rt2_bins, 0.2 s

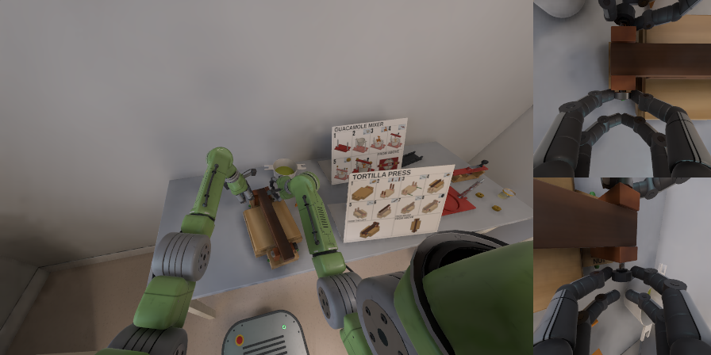R 602 -175 98, 62 18 -76, 76 12 64, 22, tips 18 -19 147, 18 19 147, -18 12 145, -18 -11 145. L 588 -37 94, 3 -31 -95, -99 -10 0, 17, tips 18 17 146, 18 -16 146, -18 -5 142, -18 4 142. Base. Camera 111 -18 730, 66 -15 -74, -22 -98 0

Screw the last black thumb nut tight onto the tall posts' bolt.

0 128 129 129 128 128 128 240 128 127 129 128 129 128 128 130 129 128 128 128 128 128 128 128 128 128 252 128 129 128 129 127 128 128 127 129 128 129 128 128 128 128
